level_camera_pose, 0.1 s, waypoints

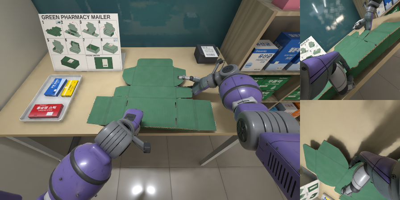R 148 479 472, -97 5 22, 7 99 9, 67, tips 15 6 125, 21 88 126, 4 88 125, -12 89 121. L -48 498 243, 2 99 12, -20 12 -97, 0, tips 18 -33 106, 19 -52 108, 7 -45 63, -10 -43 55. Base. Head 7 53. Camera 545, 0 80 61, 100 0 0
R537620368403505522507599509067t500500500i500500500m500500500r500500500 L488624311502599512480512403000t500500500i500500500m500500500r500500500 B500500500 E500500

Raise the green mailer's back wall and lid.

R537619368403505522507599509068r500501500 L488625311502599512479512403009t499507500i498490500m500501503r500501503 B499500500 E501500
